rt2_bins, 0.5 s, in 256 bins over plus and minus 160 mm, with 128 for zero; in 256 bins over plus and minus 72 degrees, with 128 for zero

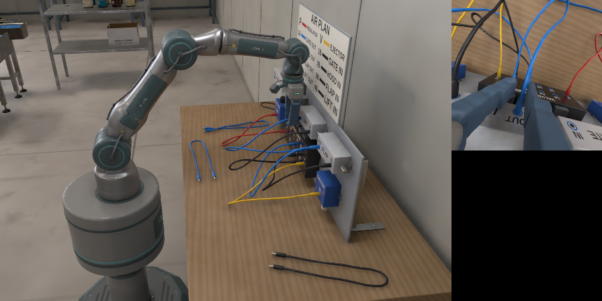R 648 98 1021, 0 -1 -100, -10 100 -1, 20. Base. Camera 414 -1222 1663, 0 87 -50, 100 -1 -1

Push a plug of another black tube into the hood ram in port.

0 97 115 159 128 128 129 130 128 128 128
